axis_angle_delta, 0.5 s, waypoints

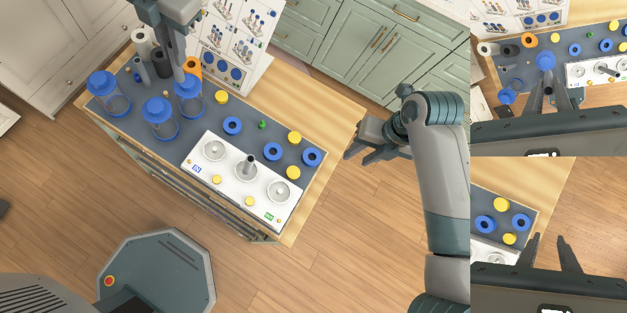R 720 -318 131, 0 0 -100, 26 -97 0, 39. L 609 155 301, 0 1 -100, 0 -100 -1, 22. Base. Camera 350 -139 785, 28 13 -95, 55 -83 5

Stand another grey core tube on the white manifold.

right position: 0.0 -0.1 0.0
left position: -3.6 -21.4 -0.3; rotation: -0.96 0.21 -0.19 0.3; gripper: 0.0
base: 0.0 0.0 0.0
